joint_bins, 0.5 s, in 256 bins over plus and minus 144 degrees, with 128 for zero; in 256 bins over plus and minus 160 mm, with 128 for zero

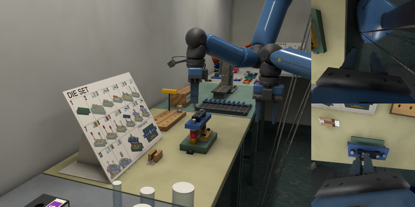R joints -35 14 97 0 -111 -146, 432 34 183, 0 0 -100, 2 -100 0, 12. L joints -51 -31 130 0 -99 125, 183 88 132, 0 0 -100, -96 29 0, 44. Torso joints 807. Base. Camera 440 1158 450, 12 -96 -25, -99 -12 0

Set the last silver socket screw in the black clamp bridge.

126 128 127 128 130 110 0 128 128 128 128 128 128 119 128 128 128 128
